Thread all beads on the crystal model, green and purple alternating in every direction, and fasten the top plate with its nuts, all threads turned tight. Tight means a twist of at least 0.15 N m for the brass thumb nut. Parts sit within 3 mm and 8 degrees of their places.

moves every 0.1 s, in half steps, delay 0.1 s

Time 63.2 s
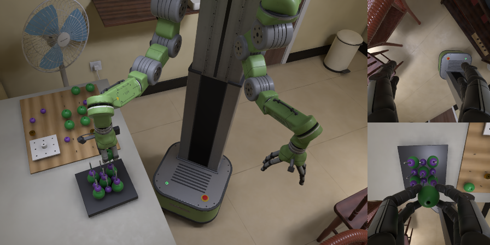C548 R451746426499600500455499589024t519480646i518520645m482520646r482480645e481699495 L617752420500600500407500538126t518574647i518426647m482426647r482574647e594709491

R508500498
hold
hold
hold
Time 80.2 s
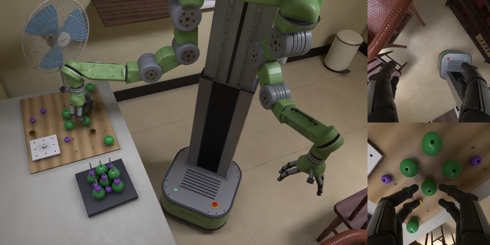C548 R408773502501600499531500595039t518472647i518528647m482529647r482472647e483714519 L631751410500600500407500538126t518574647i518426647m482426647r482574647e608709480

hold
hold
R504510502
R504522502
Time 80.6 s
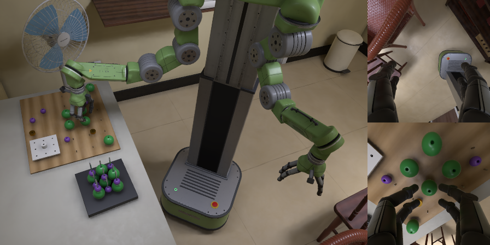C548 R408773502500600500531500595039t518472647i518528647m482529647r482472647e483714519 L631751410500600500407500538126t518574647i518426647m482426647r482574647e608709480

R504534502
R502538501
R502532501
R501522503t500503500i500497500m500496500r500503500
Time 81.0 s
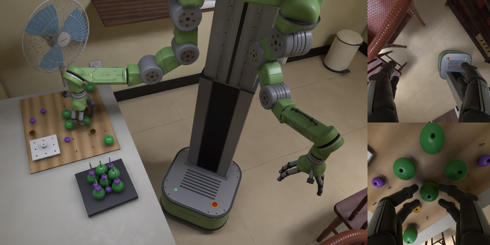C548 R408781502501600500531500595039t518472647i518528647m482529647r482472647e483716519 L631751410500600500407500538126t518574647i518426647m482426647r482574647e608709480

R501514503t500506500i500495500m500491500r500508500
R504508502i500495500m500494500r500505500
R502502501t500506500i500495500m500494500r500505500
Rt500501500i500499500m500498500r500501500
